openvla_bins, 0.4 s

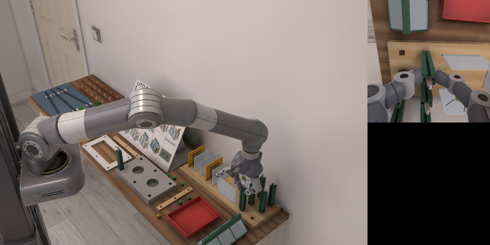R 230 251 1502, -2 79 61, -63 -49 60, 12, tips 0 -19 174, 30 113 167, 0 16 177, -30 113 167. Camera 2026, -2 -82 -57

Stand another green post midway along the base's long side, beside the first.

104 77 103 128 128 128 0 128 128 128 128 120 132 128 128 128 128 120 133
